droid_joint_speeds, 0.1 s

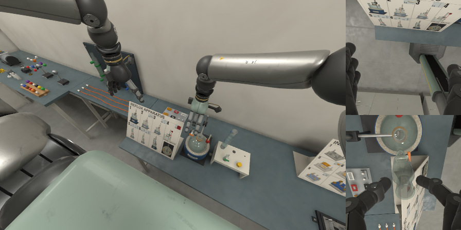R joints 111 -8 -118 77 -64 31 -6, 517 86 334, -7 0 -100, -100 -4 7, 36, tips 0 -27 144, 23 88 140, 0 26 146, -23 91 139. L joints -4 134 10 124 -65 37 -132, 399 394 488, 0 0 -100, 0 -100 0, 126, tips 0 76 145, 23 -74 147, 0 -74 147, -23 -74 147. Torso joints 928. Base. Camera 124 36 830, 57 27 -77, 43 -90 0

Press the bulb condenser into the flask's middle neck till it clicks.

[0.00, 0.00, 0.00, 0.00, 0.00, 0.00, 0.00, 0.66, 0.000, 0.000, 0.000, 0.000, 0.016, -0.017, 0.000, -0.013, 0.005, 0.000, 0.017, -0.017, 0.00, 0.00, 0.00, 0.00, 0.00, 0.00, 0.00, 0.00, 0.000, 0.000, 0.000, 0.000, 0.000, 0.000, 0.000, 0.000, 0.000, 0.000, 0.000, 0.000, 0.000, 0.000, 0.000, 0.00]
